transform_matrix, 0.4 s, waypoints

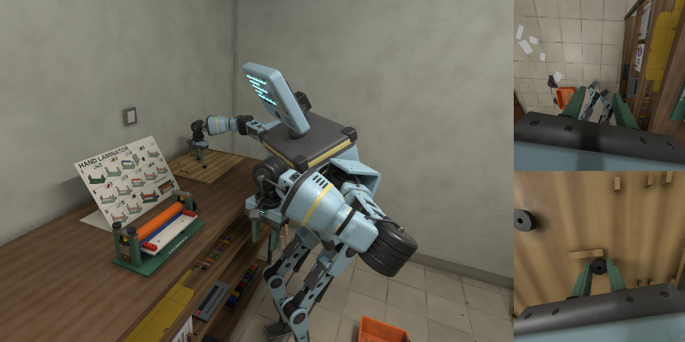R 317 -788 25, -1 -1 -100, 77 -63 0, 27. L 380 338 221, 0 0 -100, 51 -86 0, 48. Base. Camera 673 918 719, -37 -83 -41, -92 38 5
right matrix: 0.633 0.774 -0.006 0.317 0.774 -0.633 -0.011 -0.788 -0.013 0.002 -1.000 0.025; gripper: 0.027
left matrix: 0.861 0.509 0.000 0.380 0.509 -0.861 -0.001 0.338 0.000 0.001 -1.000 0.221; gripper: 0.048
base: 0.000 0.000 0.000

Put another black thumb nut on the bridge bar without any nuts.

right matrix: 0.632 0.775 -0.006 0.320 0.774 -0.633 -0.012 -0.783 -0.013 0.003 -1.000 0.048; gripper: 0.000
left matrix: 0.861 0.509 0.001 0.380 0.509 -0.861 -0.001 0.338 0.000 0.001 -1.000 0.221
